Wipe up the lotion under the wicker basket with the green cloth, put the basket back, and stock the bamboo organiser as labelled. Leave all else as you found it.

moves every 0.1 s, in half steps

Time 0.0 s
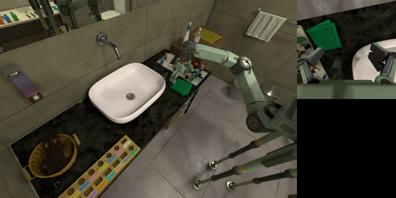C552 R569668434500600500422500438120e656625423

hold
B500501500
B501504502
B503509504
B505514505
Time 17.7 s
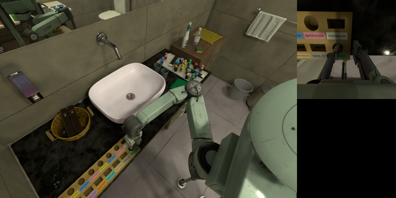C552 R492703323500600500567500575037e568632371

R502524501
R501512498
R500504500
R500500500
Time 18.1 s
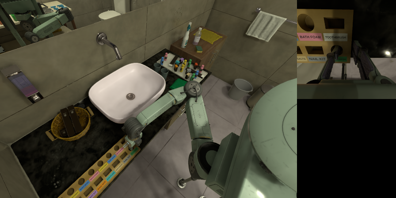C552 R492707323500600500567500575037e568633371

hold
R500500500500502500464
hold
R500500500500500500500
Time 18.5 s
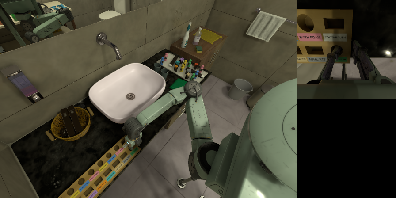C552 R492707323500600500567500574035e568633371

hold
hold
hold
hold
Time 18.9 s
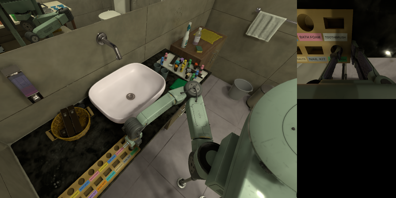C552 R492707323500600500567500574023e568633371

hold
R511500514
R524500529e541508502
R542500548e570510502
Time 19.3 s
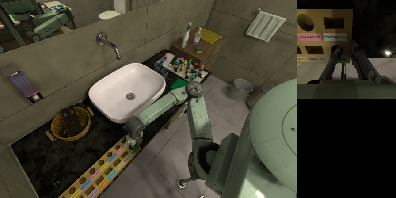C552 R494707326500600500567500574023e571634371

R553498558e583508497
R557498562
R559498563
R556500564
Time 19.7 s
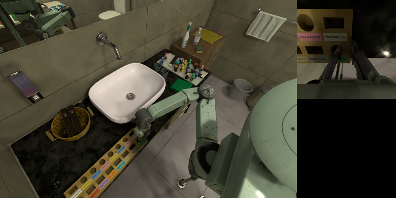C552 R505707338499600500566501575023e590636370

R558500565
R556498564
R556498564
R556500564
